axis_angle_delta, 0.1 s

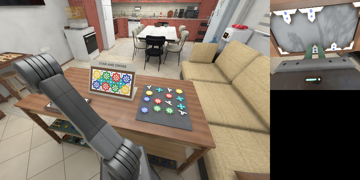R 541 404 38, 0 0 -100, -42 -91 0, 18. Base. Camera -85 -16 633, 75 -16 -64, -21 -98 0

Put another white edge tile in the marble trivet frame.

position: 0.1 0.0 -0.6; gripper: 0.9
base: 0.0 0.0 0.0
